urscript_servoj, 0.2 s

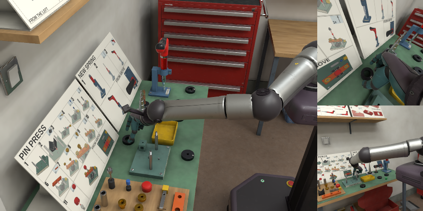R joints -53 96 -75 60 53 42 90, 737 161 41, 38 14 -91, 34 -94 0, 40, tips 15 9 124, 15 84 125, 6 44 74, -10 40 66, -21 39 59. Torso joints 721. Camera 468 1112 895, 12 -80 -59, -99 -15 0
servoj([-0.9223, 1.6760, -1.3159, 1.0489, 0.9302, 0.7301, 1.5683])
rq_move(149)
set_thumb([0.015, 0.009, 0.124])
set_index([0.015, 0.084, 0.125])
set_middle([0.006, 0.044, 0.074])
set_ring([-0.010, 0.040, 0.066])
set_little([-0.021, 0.039, 0.059])
set_torso([0.721])

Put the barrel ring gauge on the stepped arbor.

servoj([-0.9136, 1.7006, -1.3097, 1.0310, 0.9304, 0.7184, 1.5875])
rq_move(164)
set_thumb([0.015, 0.015, 0.124])
set_index([0.015, 0.078, 0.125])
set_middle([0.006, 0.043, 0.074])
set_little([-0.021, 0.040, 0.059])
